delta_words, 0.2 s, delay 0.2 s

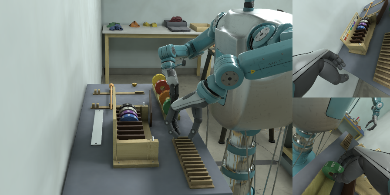R 134 509 1414, 1 100 0, 10 0 -99, 36, tips 16 21 125, 24 72 125, 7 72 125. L 116 397 824, 0 100 0, 91 0 -41, 24, tips 15 -27 124, 24 -66 125, 6 -67 126. Base. Camera 601, 1 34 94, 100 -3 0

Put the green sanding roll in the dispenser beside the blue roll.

R down 1 tipaway 0 close 11t499506500i500495500m500495500 L right 0 close 1t500500500i500500500m500500500 B500500500
